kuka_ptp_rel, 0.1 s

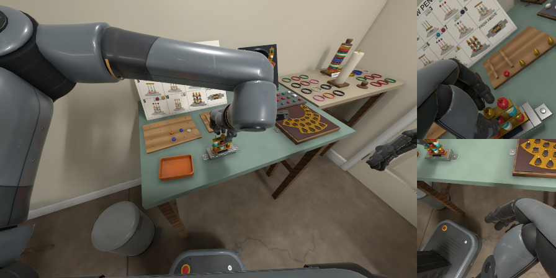R joints -51 79 75 112 134 -110 22, 265 -435 1015, -60 47 -65, 79 25 -56, 96, tips 17 -13 122, 29 106 123, 6 107 125, -18 107 121. L joints 112 36 -82 105 -106 95 -71, 457 -66 946, 10 3 -99, -94 -31 -11, 23, tips 16 -27 124, 25 -66 125, 6 -67 125, -13 -40 65. Torso joints 512. Base. Head -2 46. Camera 131 -3 1268, 69 -3 -72, -4 -100 0

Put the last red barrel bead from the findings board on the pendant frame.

L: PTP_REL {A1 0.29, A2 0.21, A3 0.32, A4 -0.15, A5 0.35, A6 0.22, A7 -0.40}
L: GRIP(23.5)
